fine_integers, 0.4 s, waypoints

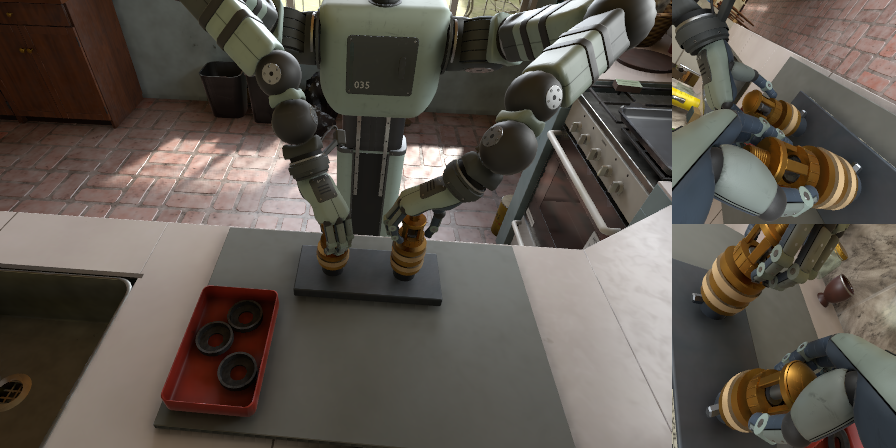R 500 -69 111, 0 -1 -100, 80 60 -1, 40, tips 12 14 104, 18 67 106, 3 66 105, -11 60 102. L 500 66 138, 0 0 -100, 4 100 0, 40, tips 13 -16 104, 17 -69 105, 3 -69 105, -10 -62 102. Base. Camera 994 -29 610, -73 -5 -69, -8 100 1
50026,-6896,11103,14115,28036,-176,4014,1241,1377,10424,1804,6732,10553,277,6569,10528,-1072,6041,10231,50000,6600,13787,-612,-31400,-20,3992,1302,-1632,10440,1737,-6896,10514,303,-6873,10528,-1049,-6244,10198,0,0,0

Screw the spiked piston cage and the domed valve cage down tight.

50194,-6786,11083,177,31365,-30,4446,1244,1098,10430,1806,6778,10553,292,6828,10519,-1072,6843,10232,49870,6359,13879,13303,-28405,-62,4481,1348,-1153,10439,1740,-6853,10514,305,-6867,10525,-1049,-6770,10198,5,0,-3
